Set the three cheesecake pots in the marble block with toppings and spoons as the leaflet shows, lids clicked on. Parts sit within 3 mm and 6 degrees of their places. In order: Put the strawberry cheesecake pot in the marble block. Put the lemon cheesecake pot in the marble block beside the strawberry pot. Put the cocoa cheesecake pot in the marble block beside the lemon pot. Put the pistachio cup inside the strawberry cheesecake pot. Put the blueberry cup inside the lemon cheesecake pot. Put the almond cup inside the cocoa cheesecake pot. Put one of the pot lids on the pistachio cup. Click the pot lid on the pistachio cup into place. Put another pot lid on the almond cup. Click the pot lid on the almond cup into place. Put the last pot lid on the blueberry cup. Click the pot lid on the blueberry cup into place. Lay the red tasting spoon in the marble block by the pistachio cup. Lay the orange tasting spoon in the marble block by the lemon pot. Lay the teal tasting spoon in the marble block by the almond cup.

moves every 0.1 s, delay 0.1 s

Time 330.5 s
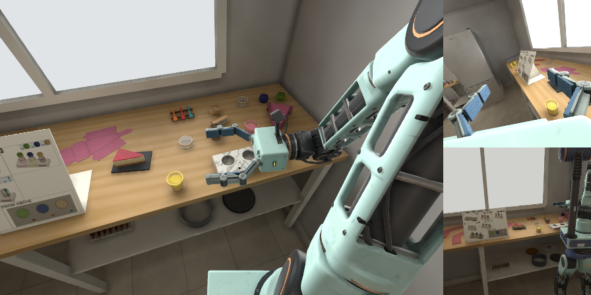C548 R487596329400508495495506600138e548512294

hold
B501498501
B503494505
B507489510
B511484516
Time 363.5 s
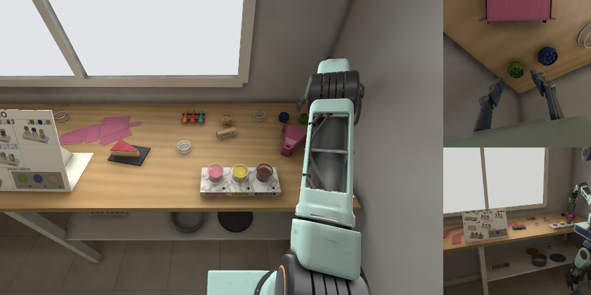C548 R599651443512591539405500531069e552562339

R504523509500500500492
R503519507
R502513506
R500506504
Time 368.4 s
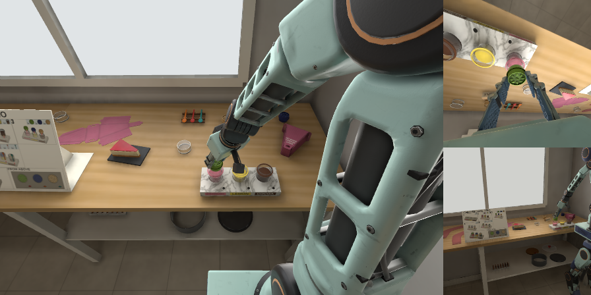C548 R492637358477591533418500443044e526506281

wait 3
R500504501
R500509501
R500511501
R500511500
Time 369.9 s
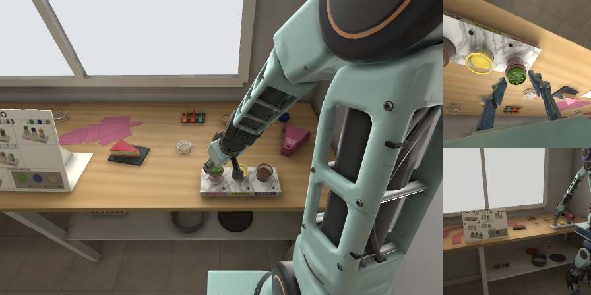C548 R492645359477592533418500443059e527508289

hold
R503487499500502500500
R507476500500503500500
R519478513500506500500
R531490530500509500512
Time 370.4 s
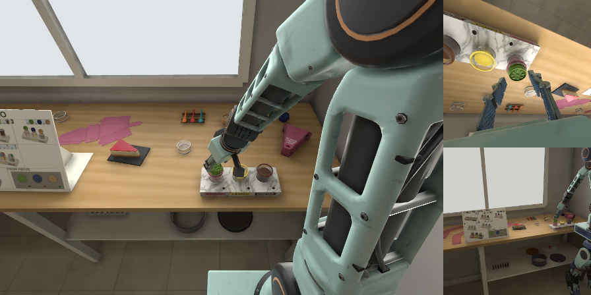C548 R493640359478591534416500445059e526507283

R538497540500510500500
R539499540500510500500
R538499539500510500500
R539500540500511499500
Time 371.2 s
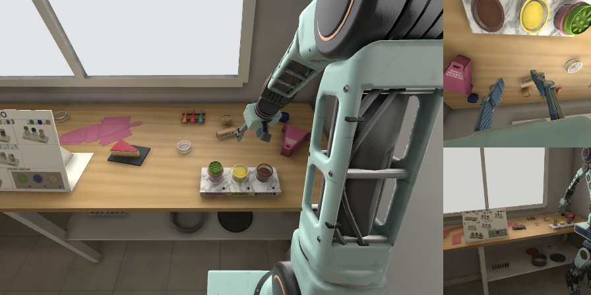C548 R525637390488592538404499472071e529513299

R538501540501510499500
R538501540501510500500
R539501539501511500500
R539500539501511500500
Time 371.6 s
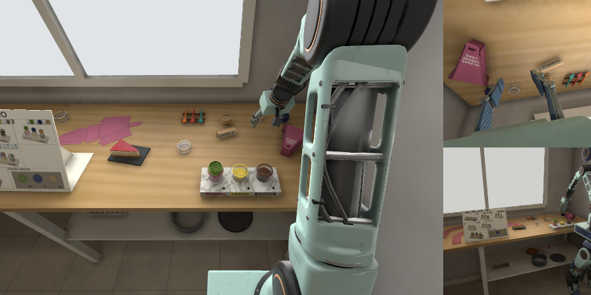C548 R542637408495592540401500487071e531520311

R538500540501511500500
R539502541501511499500
R538505540501510499500
R536508539501510500500
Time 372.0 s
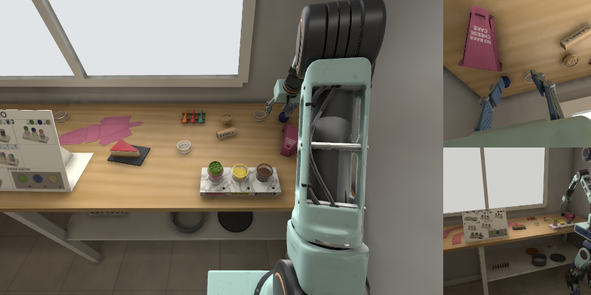C548 R559638425501592540400500504071e534531323

R532513537501510500500
R526517533501508500500
R516519524501504499500
R507518514
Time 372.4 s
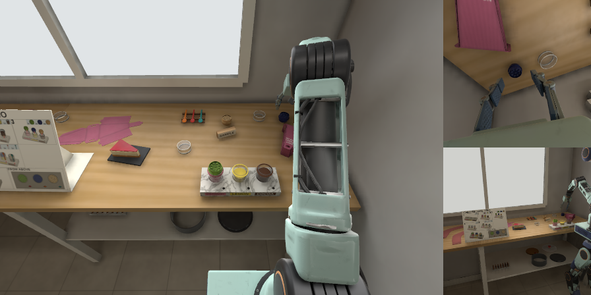C548 R572643440506592539401500517071e539549336

R502513507
R501507504501500500500
hold
hold
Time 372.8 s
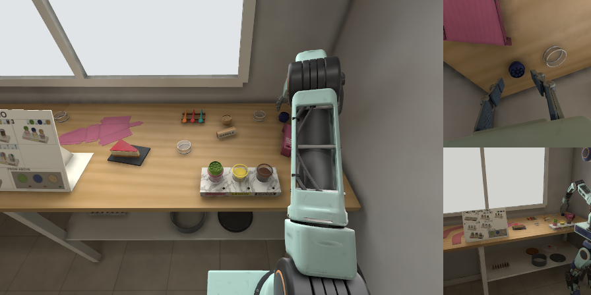C548 R575649445508591540402500518072e540556339

hold
hold
R499508503500500500492
R500515506
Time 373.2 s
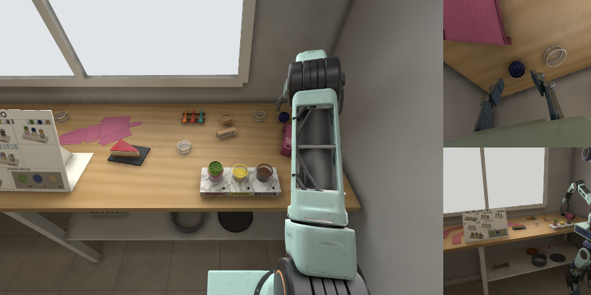C548 R575649445507591540402500518071e540556339

R501521508
R501522509500500500492
R501519508
R501513506
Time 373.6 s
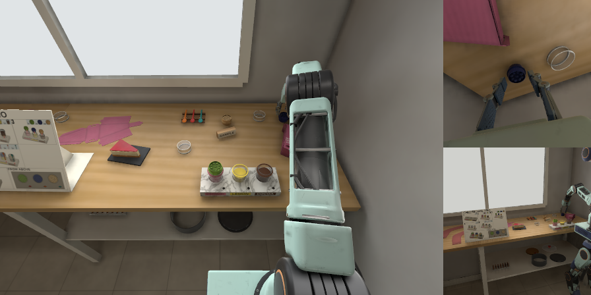C548 R575657448507592539402500518058e542563342

R501506503501500500500
hold
hold
R500499500500500500487
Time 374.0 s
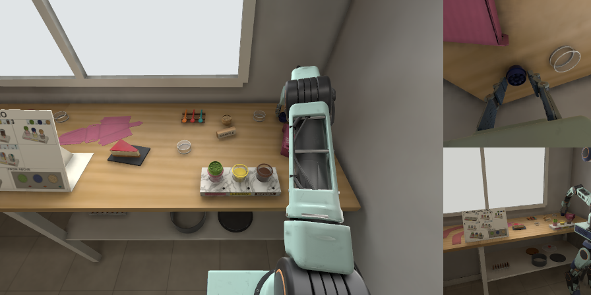C548 R575661449507591540402500518056e543567343

hold
hold
hold
hold
hold
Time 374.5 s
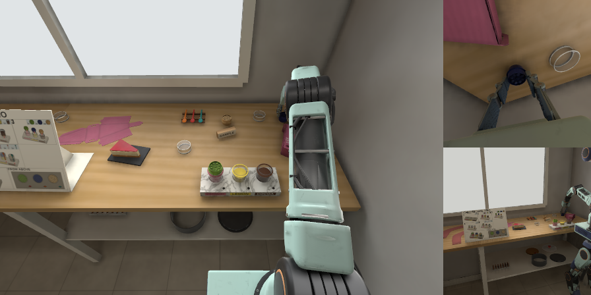C548 R575660449507591540402500518045e542567343

R500486500
R500470500
R499454499500496500500
R497451495500492500500
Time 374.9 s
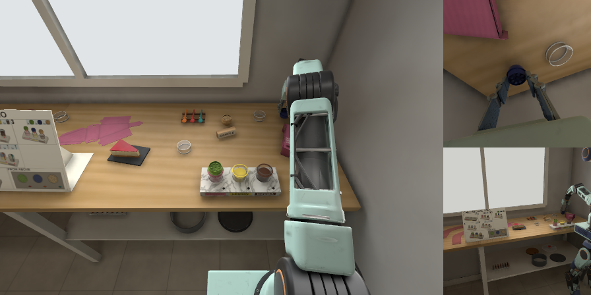C548 R575654449507591540402500518044e542564342

R490455484500491500500e494460483
R480463470500490500500
R472476460500489500500
R469487455499489500500
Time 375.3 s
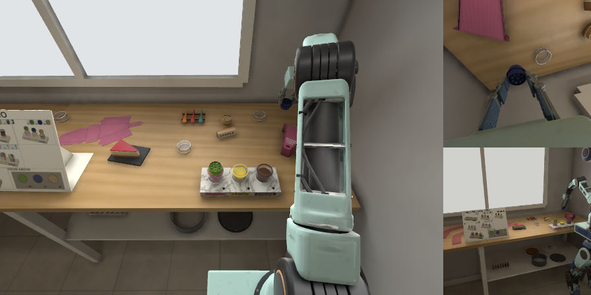C548 R569634440502591541400500503044e540547334

R468494453499489500500
R469498453499489500500
R468500452499489501500
R469500453499489501500
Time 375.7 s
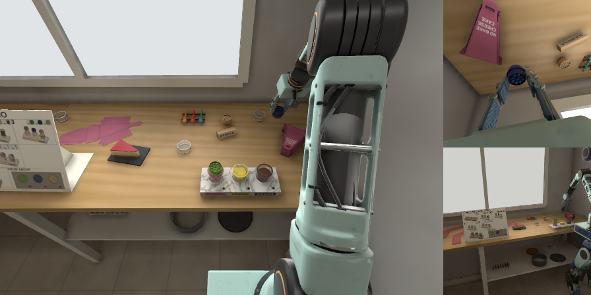C548 R555632420495591541401501487044e537527319

R469500453499489500500
R469501453499489500500
R469501452499489500500
R470500453499489500500
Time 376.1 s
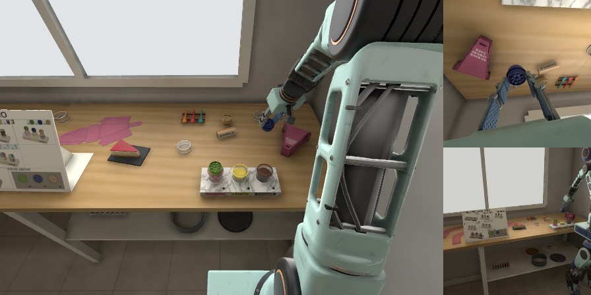C548 R542632400489591540404501471044e536516305

R469500453499489501500
R468501452498489501500
R469501453499489500500
R469502453499489500500
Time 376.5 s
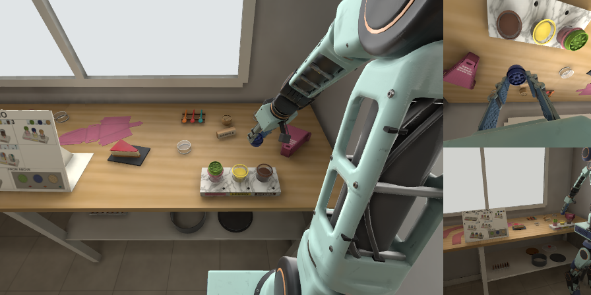C548 R530632382483591537409500458044e535509290

R472504457499490500500
R475506462499491501500
R482509473
R489512483
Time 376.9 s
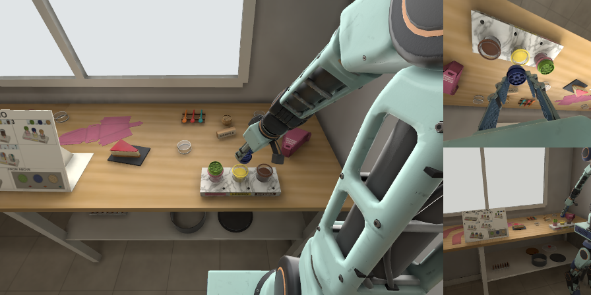C548 R516634362477591534417501444044e532505279

R495511492
R499507498499500500500
hold
hold
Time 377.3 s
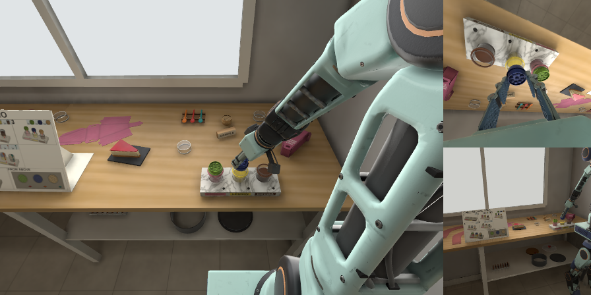C548 R515638358477591534417500444044e532505279

hold
R500500500
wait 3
R500505500
R501510499
R501512499
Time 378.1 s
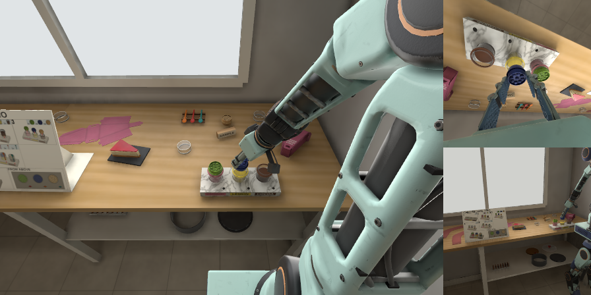C548 R515638359477591533417500444044e533506280

R500511499
R500510500
R500509500
R500507500
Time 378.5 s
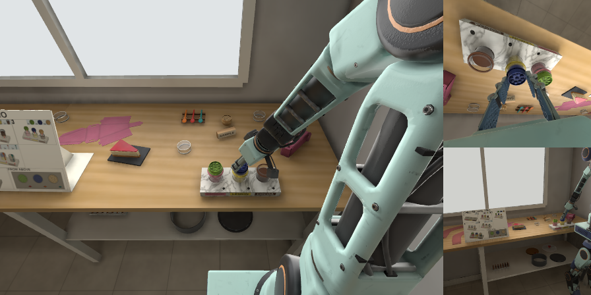C548 R515643358477591533417500444044e534507285

R500504500500500500515
R500502500
hold
hold
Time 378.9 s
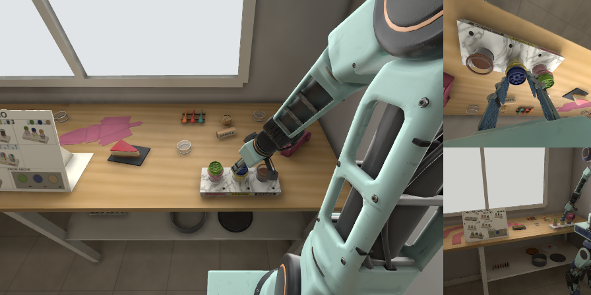C548 R515645358477592533417500444051e536508287

hold
hold
R502487499500501500500
R502476501500503500500
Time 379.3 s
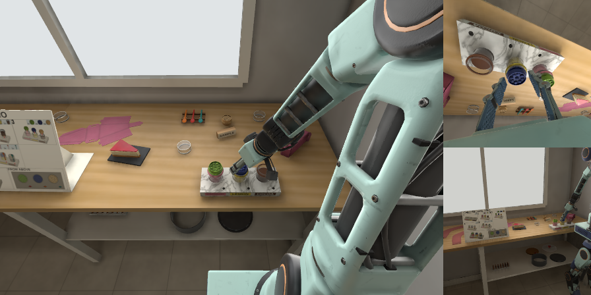C548 R515645358477592533417500444060e536508287

R498479519499506500500
R495490542498508499512
R493497555497509499500
R491499556498510499500e480515536
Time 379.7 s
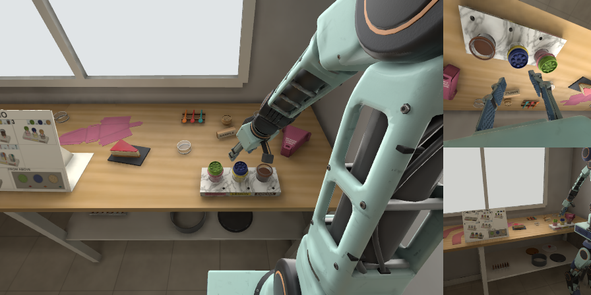C548 R514638370481592533413500451065e531507285

R491499555499511499500
R491500555499510499500
R492500555499510500500
R492501555499510500500
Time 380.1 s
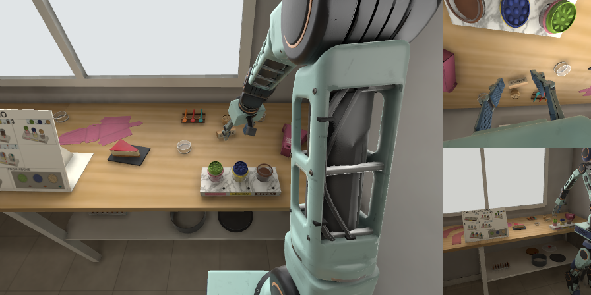C548 R510637394487594533406499465072e522514301

R492501555499510499500
R491502555499510499500
R491504554499510500500
R493507553499510500500
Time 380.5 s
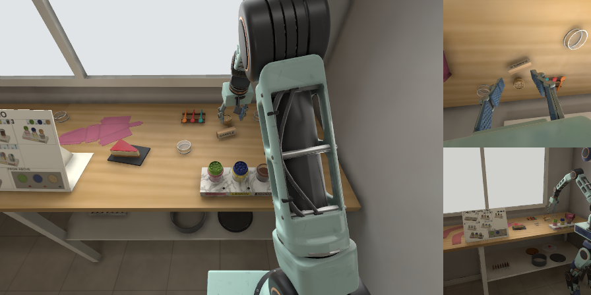C548 R507638417493595531402500479072e514527317

R494512550500509500500
R494517543500508500500
R496519529
R498518516
